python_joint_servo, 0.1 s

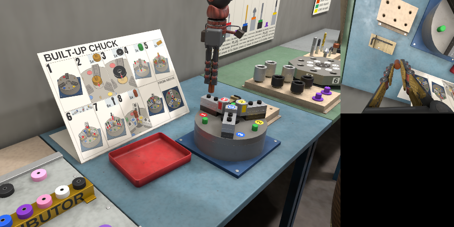R joints -11 29 28 76 0 46 -25, 674 123 124, 0 0 -100, -59 81 0, 20. Torso joints 205. Camera -93 780 507, 75 -47 -47, -53 -85 1
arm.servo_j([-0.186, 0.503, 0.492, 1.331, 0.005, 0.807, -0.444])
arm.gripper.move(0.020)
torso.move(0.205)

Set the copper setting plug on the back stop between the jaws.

arm.servo_j([-0.235, 0.372, 0.508, 1.442, 0.006, 0.817, -0.396])
arm.gripper.move(0.010)
